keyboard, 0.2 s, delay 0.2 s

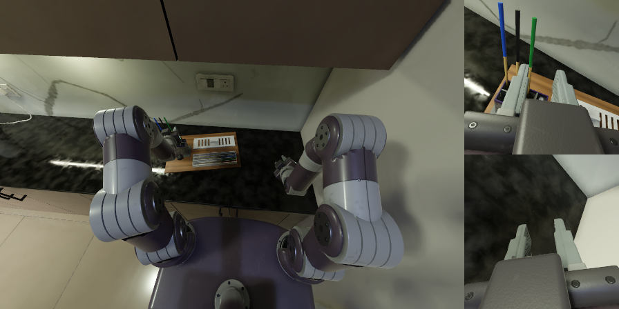R 235 619 406, 8 58 81, 62 -67 41, 34. L -305 564 553, -23 38 90, 95 -11 29, 34. Base. Head 5 54. Camera 943, 0 81 59, 100 0 0

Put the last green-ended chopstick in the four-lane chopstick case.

L> a1 r1
